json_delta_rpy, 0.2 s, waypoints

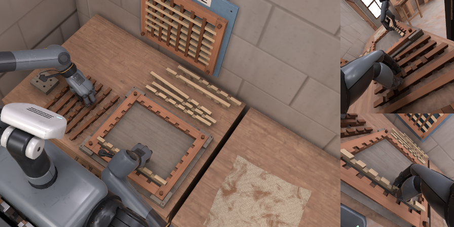R 345 -41 915, -9 0 -100, 99 5 -9, 7, tips 17 36 123, 25 60 124, 6 60 124, -14 43 56. L 430 288 895, 0 -7 -100, -3 100 -7, 15, tips 17 -31 124, 25 -63 125, 6 -62 124, -13 -40 67. Base. Camera -75 -387 2264, 43 24 -87, 59 -81 7

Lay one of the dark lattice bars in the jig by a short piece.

{"right": {"position": {"x": 4.7, "y": 0.0, "z": -3.1}, "rotation": {"roll": -0.1, "pitch": 0.1, "yaw": 0.0}, "grip": 0.00, "thumb": {"thumb_x": 6.8, "thumb_y": 36.1, "thumb_z": -19.1}, "index": {"index_x": -2.0, "index_y": -19.4, "index_z": -8.6}, "middle": {"middle_x": 0.0, "middle_y": -18.9, "middle_z": -10.0}, "ring": {"ring_x": 0.1, "ring_y": 0.2, "ring_z": 0.1}}, "left": {"position": {"x": 0.2, "y": 0.6, "z": -2.3}, "rotation": {"roll": 0.2, "pitch": 0.2, "yaw": 0.0}, "grip": 0.16, "thumb": {"thumb_x": 0.0, "thumb_y": 0.1, "thumb_z": 0.0}, "index": {"index_x": 0.1, "index_y": -0.2, "index_z": 0.1}, "middle": {"middle_x": 0.0, "middle_y": -0.9, "middle_z": 0.5}, "ring": {"ring_x": 0.0, "ring_y": 0.0, "ring_z": 0.3}}, "base": {"forward": 0.1, "left": 0.0, "turn_left": 0.0}}
